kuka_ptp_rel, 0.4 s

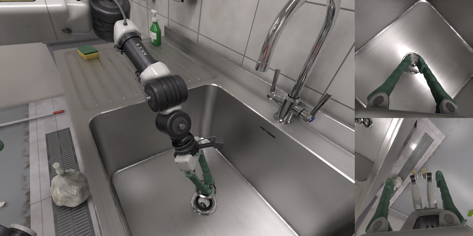R joints 162 -3 -90 99 -81 36 -165, 431 48 1065, 0 0 -100, 0 -100 0, 124. L joints -57 137 64 85 -37 -16 122, 750 361 724, 49 -6 -87, -12 -99 0, 19. Torso joints 322. Camera 725 0 1276, -17 75 -63, 97 26 4

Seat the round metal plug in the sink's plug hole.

R: PTP_REL {A1 -0.02, A2 -0.04, A3 -0.07, A4 -0.12, A5 0.00, A6 0.01, A7 -0.11}
L: PTP_REL {A1 -1.97, A2 1.13, A3 -0.59, A4 -2.35, A5 2.23, A6 0.25, A7 -0.89}
L: GRIP(0.0)
